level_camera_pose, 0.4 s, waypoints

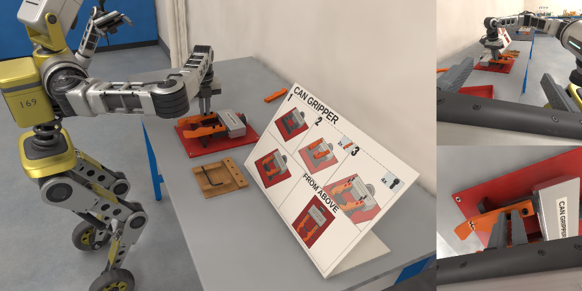R -50 579 975, 0 100 0, 96 0 27, 9. L -410 384 1298, 59 7 -80, -79 26 -56, 110. Base. Camera 657, 0 60 80, 100 0 0
R487645494500600500596500527009 L398596574559507420421526444110 B500500500

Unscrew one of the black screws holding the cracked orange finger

R487645494500600500532500595007 L397596575
